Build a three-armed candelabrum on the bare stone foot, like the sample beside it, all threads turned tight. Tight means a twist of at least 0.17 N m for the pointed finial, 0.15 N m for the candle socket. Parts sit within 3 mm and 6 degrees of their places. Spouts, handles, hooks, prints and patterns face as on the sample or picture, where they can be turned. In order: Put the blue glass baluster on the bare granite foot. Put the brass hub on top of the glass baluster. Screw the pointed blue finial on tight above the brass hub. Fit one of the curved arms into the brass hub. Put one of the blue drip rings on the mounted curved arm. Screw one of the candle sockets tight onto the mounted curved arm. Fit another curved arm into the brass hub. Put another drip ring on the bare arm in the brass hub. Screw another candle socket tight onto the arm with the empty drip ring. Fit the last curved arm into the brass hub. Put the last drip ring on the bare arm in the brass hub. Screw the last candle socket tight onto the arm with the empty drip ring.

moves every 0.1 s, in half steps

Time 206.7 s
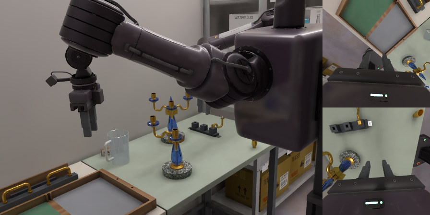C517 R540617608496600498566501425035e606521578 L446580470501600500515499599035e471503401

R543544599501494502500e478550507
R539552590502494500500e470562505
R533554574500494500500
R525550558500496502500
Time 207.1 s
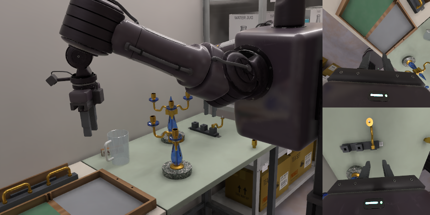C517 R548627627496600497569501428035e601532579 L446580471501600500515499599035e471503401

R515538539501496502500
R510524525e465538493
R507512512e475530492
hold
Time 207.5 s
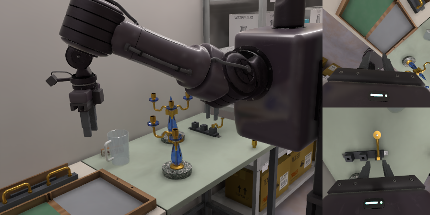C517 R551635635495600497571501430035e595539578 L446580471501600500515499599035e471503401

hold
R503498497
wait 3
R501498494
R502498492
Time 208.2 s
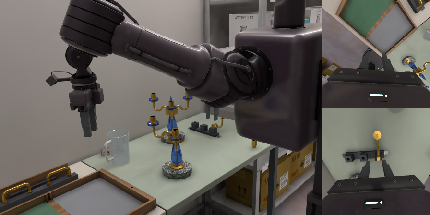C517 R551635635495600497571501430035e595539578 L446580471501600500515499599035e471503401

R503498495
hold
hold
R510512494
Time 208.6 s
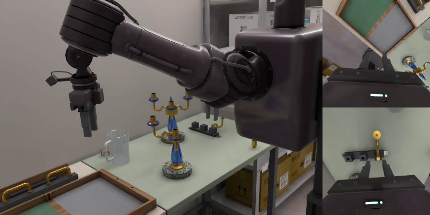C517 R551635635495600497571502430035e596539578 L446580471501600500515499599035e471503401

R514524493499502498500
R514532495
R507532498500502500500
R505528497
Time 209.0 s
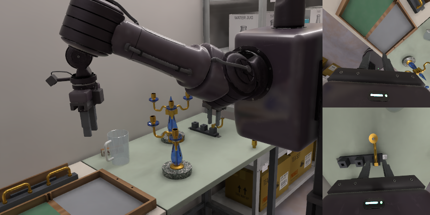C517 R553643635496600496570500428035e595544578 L446580471501600500515499599035e471503401

R501518496
R503508495
hold
hold
hold
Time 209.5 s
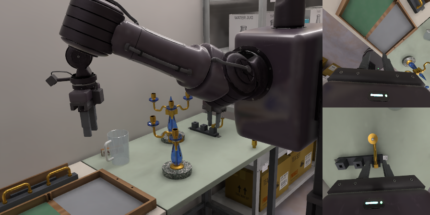C517 R553644635496600497570500428035e594545577 L446580471501600500515499599035e471503401

R503498497500500500473
hold
hold
hold
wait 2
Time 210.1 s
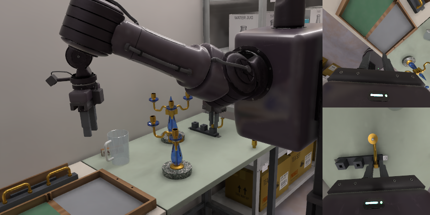C517 R553644634496600497570500428013e594545577 L446580471501600500515499599035e471503401

hold
hold
R503488497
R503470497500500500490
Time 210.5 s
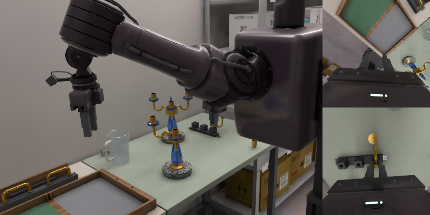C517 R553643635496600496570500428012e594545578 L446580471501600500515500599035e471503401

R501452494
R499442489
R492434475500502500500
R479430451500504498500
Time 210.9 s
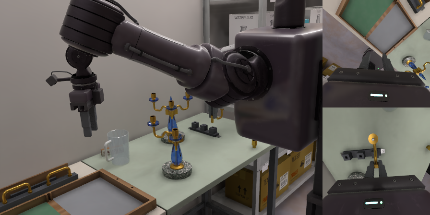C517 R552632632496600497569500428012e600537579 L446580471501600500515499599035e471503401

R470430431500506498500
R461434416500506498500
R455442406500506498500e507466498
R453450400500506498500e495460495
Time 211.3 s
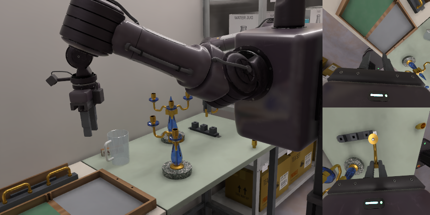C517 R544618615497600498566500425012e607528580 L446580471501600500515500599035e471503401

R452454397500506500500e485458492
R452456397498508500500e476462490
R453456398499508498500e468458486
R453456398500506498500e459460484
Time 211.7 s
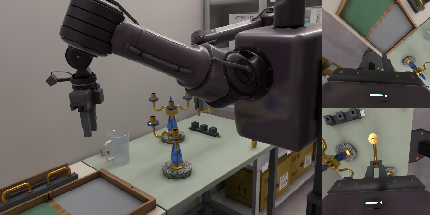C517 R531607590498600499561500421012e604518578 L446580471501600500515500599035e471503401

R451456399500506500500e454456478
R451456399500506500500e451458475
R455456400500506498500e446458470
R454456402500508498500e444462468
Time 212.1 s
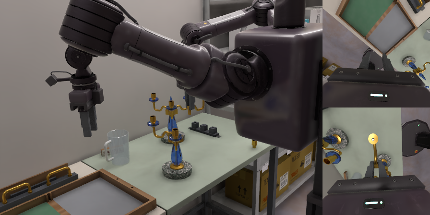C517 R521598570499600499558500418012e594509572 L446580470501600500515499599035e471503401

R457462409500506500500e447468466
R463472417500506500500e450470463
R473496435500506500500e456486470
R482528456500506500500
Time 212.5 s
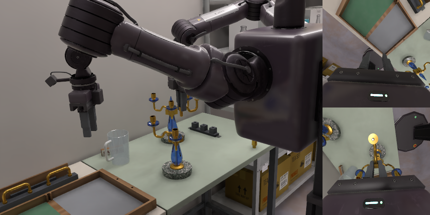C517 R512594550500600500553500415012e584502565 L446580470501600501515499599035e471503401

R491552477500506500500
R498562493500504500500
R502556500500502500500
R502538499500502500500
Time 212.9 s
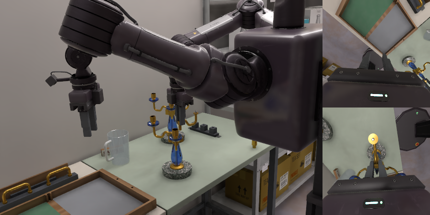C517 R511607549500600500551500414012e579509566 L446580471501600500515499599035e471503401

R504520499
hold
hold
hold
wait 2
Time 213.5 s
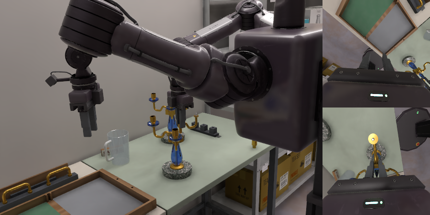C517 R511609549500600500550500414012e578511566 L446580470501600500515499599035e471503401

hold
R504498501
R503498503
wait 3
R502500499
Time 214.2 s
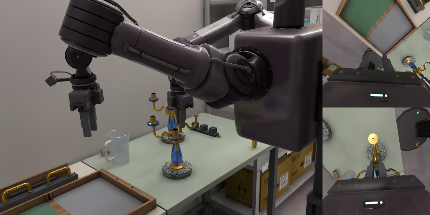C517 R511609549500600500550500414012e578511566 L446580470501600500515499599035e471503401

R502504499
R504508499
R504508499500502500500
R504508499
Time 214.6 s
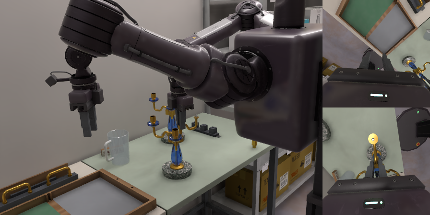C517 R511611549500600500550500413012e578512566 L446580470501600500515499599035e471503401

R502508499
R502508500
R504508501
R504508501
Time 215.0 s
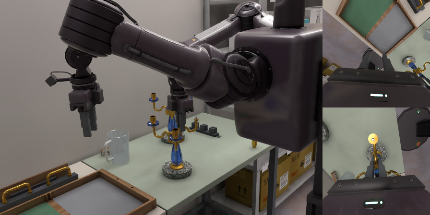C517 R511613549500600500550500413012e577513567 L446580470501600500515499599035e471503401

R504508501
R504508499
R504508499
R504508501
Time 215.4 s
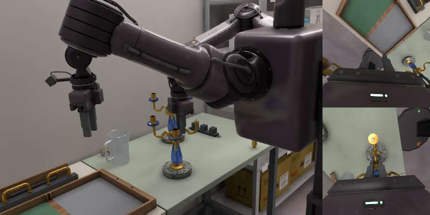C517 R511615549500600500550500413012e577515567 L446580470501600500515499599035e471503401

R504508501
R504508501
R504508501
hold
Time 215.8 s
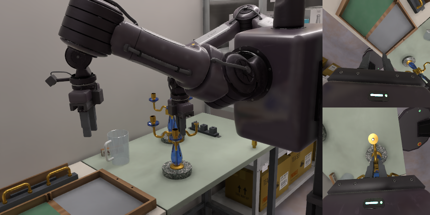C517 R511617549500600500550500413012e577516567 L446580470501600500515499599035e471503401

R502498500
R504498501
hold
hold
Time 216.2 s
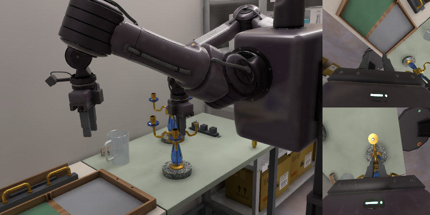C517 R511617549500600499550499413012e577516567 L446580470501600500515499599035e471503401

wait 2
R504498499500500500540
R504498499500500500540
R504498501502500500540
R504498501502500500540
R502500499500500500540
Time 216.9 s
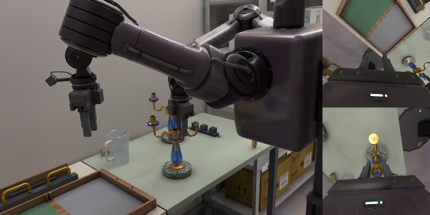C517 R511617549500600500549500413032e577516567 L446580470501600500515499599035e471503401

R502500499500500500529
hold
hold
hold
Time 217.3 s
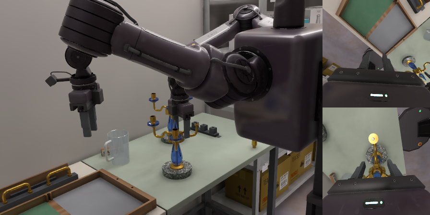C517 R511617549500600500549500413068e577516567 L446580470501600501515499599035e471503401

hold
hold
R502484499
R502466499
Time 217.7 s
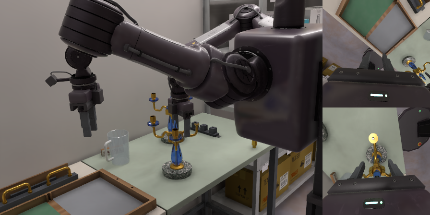C517 R511615549500600500549500413068e577515567 L446580470501600500515499599035e471503401

R508458502500498500500
R513456507500494500500
R530456522500488500500
R552460540500484500500
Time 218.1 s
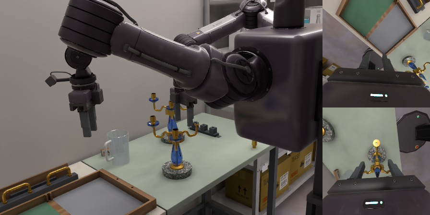C517 R514606551500600500554500416068e582510568 L446580470501600501515499599035e471503401

R573472553500480500500e571476520
R589486565500476500500e583482521
R592506568500476500500e585498521
R590526568500476500500e578512519
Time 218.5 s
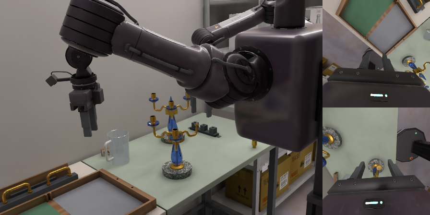C517 R532604565499600500567501426068e602507573 L446580470501600501515499599035e471503401

R588538567500474498500e574522518
R586542567500474498500e573542520
R586544567500476500500e576552517
R588544567500476500500e576548509
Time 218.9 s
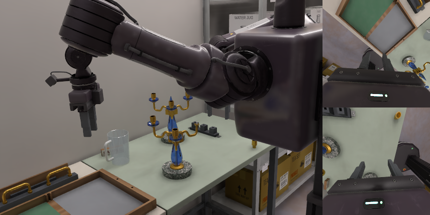C517 R553614582500600499582500442068e620515577 L446580471501600501515499599035e471503401

R589544565502474500500e570540501
R587544565502474500500e563542497
R587544565500474498500e561548495
R586542567500474498500e556546491
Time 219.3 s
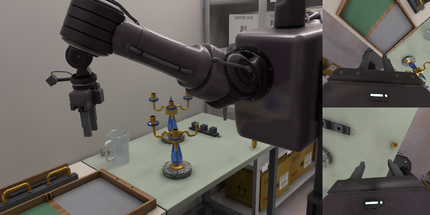C517 R573624597500600500592500460068e636525576 L446580471501600501515499599035e471503401

R586542567502474500500e550542488
R585542565502476500500e540532487
R587544565502476500500e527530490
R585542565502474500500e518526492
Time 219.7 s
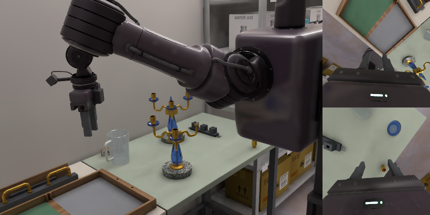C517 R590633610500600500597500475068e646533573 L446580471501600500515499599035e471504401

R581540562502474500500e509522496
R576538558500476500500e501518502
R566532549500480498500
R552524540502484499500
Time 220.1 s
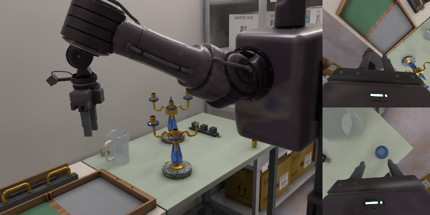C517 R607642624500600500600500493068e648537573 L446580471501600500515500599035e471503401

R538516528502488500500
R527510517502492500500
R515506508e495510503
Re497510503
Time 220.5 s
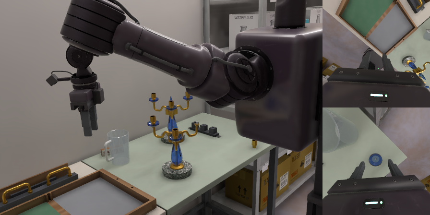C517 R613645629500600500600500500068e647539573 L446580471501600500515499599035e471503401

R500498498
hold
hold
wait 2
R497498495
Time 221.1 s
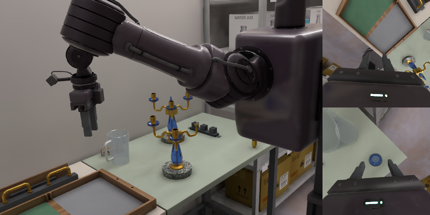C517 R613645629500600501600500499068e648539573 L446580471501600500515500599035e471503401

hold
hold
R500510498
R499522496
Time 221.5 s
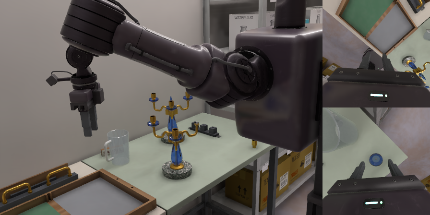C517 R612646628500600501600500499068e647539573 L446580471501600500515499599035e471503401

R499530496
R500532498500500500500
R500524498
R500516498
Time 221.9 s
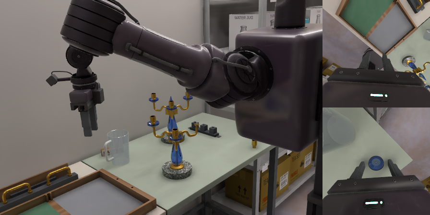C517 R612653628500600500600500499068e644542574 L446580471501600500515500599035e471503401

hold
hold
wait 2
R500498498500500500475
hold
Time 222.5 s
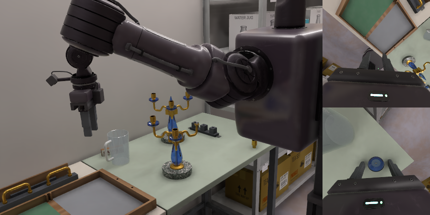C517 R612654628500600500600500499068e644542574 L446580471501600500515500599035e471503401

hold
hold
hold
hold
